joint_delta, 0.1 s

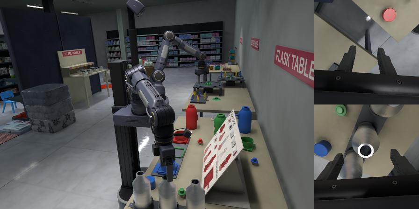R joints 61 48 10 44 -20 71 -81, 373 -717 208, 0 0 -100, 50 -86 0, 90. L joints 29 13 3 101 -22 59 -70, 389 417 308, 0 0 -100, -82 -57 0, 41. Torso joints 584. Base. Camera 572 -1365 690, -30 90 -30, 95 30 -6

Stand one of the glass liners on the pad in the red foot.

R504527496510498463503500 L500500500500500500500500 B500500500
